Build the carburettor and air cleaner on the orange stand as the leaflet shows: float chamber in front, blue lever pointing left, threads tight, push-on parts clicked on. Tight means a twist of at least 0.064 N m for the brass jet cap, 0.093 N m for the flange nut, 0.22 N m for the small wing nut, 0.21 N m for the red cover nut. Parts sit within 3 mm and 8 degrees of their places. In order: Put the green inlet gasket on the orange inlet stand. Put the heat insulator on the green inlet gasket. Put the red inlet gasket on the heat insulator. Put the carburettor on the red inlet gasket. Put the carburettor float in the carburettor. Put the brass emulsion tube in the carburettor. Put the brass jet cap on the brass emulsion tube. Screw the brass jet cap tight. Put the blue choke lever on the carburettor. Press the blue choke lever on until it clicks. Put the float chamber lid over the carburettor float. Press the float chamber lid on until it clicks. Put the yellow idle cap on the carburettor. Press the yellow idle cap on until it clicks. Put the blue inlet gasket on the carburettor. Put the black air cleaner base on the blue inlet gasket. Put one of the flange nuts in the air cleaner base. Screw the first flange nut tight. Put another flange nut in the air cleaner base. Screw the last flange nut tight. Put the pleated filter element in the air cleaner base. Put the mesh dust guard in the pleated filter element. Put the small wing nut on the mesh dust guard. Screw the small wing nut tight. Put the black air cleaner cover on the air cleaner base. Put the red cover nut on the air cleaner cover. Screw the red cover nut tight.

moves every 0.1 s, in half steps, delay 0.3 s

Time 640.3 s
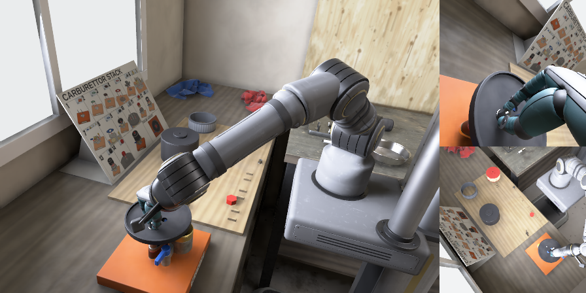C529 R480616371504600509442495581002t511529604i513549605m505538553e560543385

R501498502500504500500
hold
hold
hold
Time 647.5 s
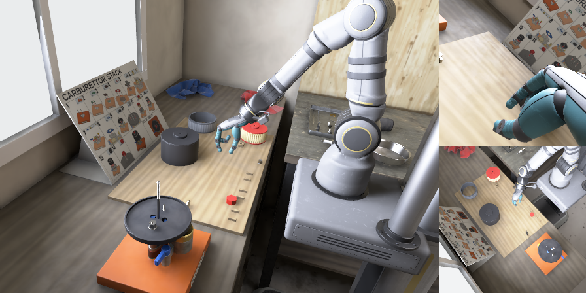C529 R523622460497598483401499516011t512523605i512556605m506536562e586516431

R609546591
R598546586
R587548580
R567546566
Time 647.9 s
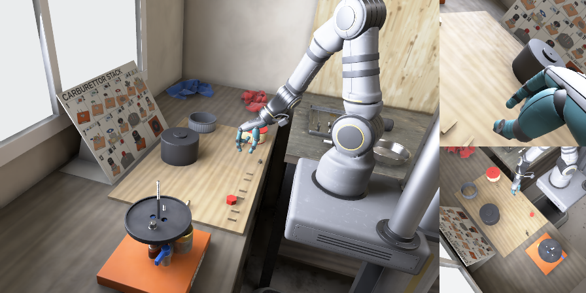C529 R540629474496598483401499516011t512523605i512556605m506536562e584518439

R548544550
R527532530
hold
hold
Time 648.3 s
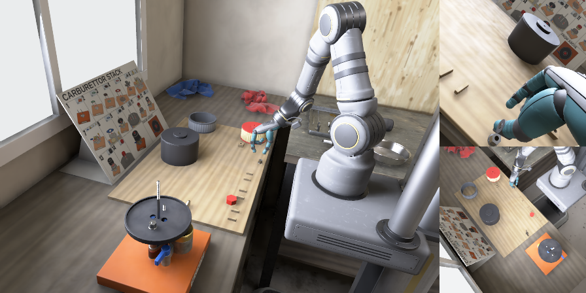C529 R553636486497598483401499516011t512523605i512556605m506536562e580523451

hold
hold
hold
hold
hold
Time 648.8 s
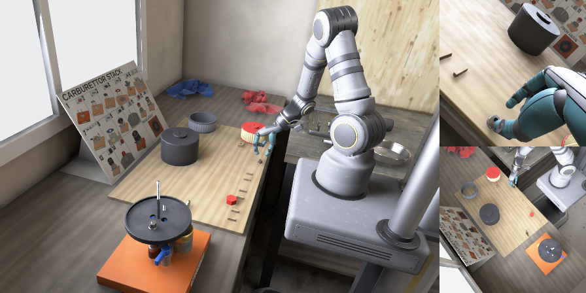C529 R555639489497598483401500516011t512523605i512556605m506536562e578527456

hold
R497516499
R496530500499498498500
R496540500
R497538499
R499528498
R500518500
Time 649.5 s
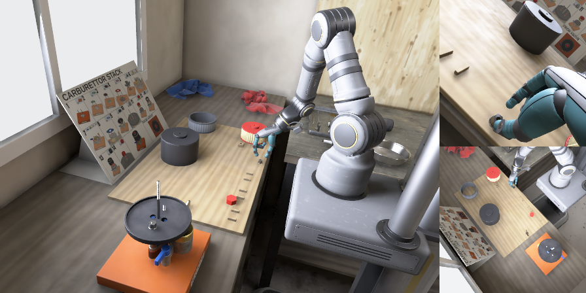C529 R555642489497598483401500515011t512523605i512556605m506536562e578528457

R498510501
hold
R498502501
Rt500504500i500498500
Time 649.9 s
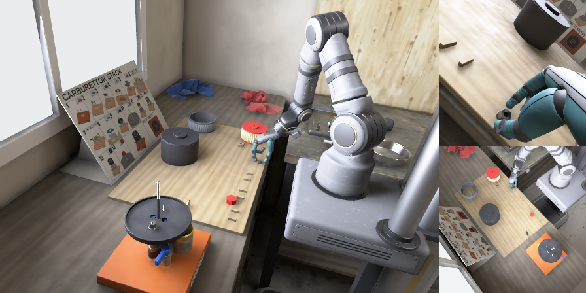C529 R555646489498598482401501515011t512523605i512556605m506536562e576531460

Rt500506500i500496500
Rt500506500i500496500
Rt500506500i500495500
Rt500506500i500495500
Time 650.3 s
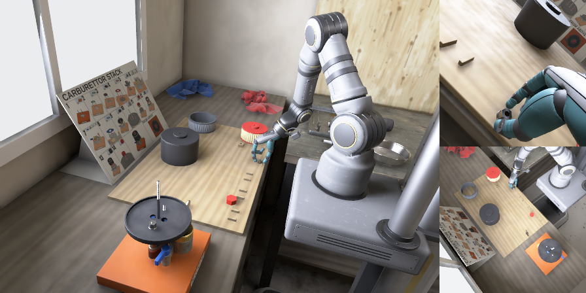C529 R555646489498598483401500515009t512524605i512555605m506536562e575531461

Rt500502500i500499500
R500500500t501505498i501495498
Rt501507497i501493497m500500497
hold
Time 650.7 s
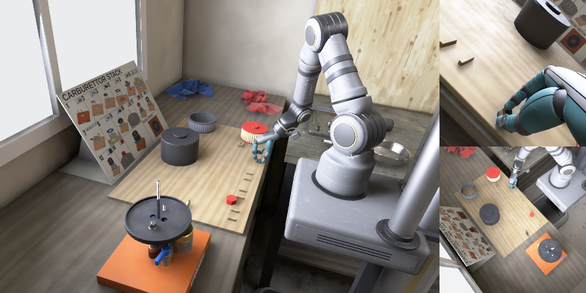C529 R555646489498598483401500515002t512529605i513552606m506536562e575531461

Rt501509497i501492498
Rm500500497
hold
hold
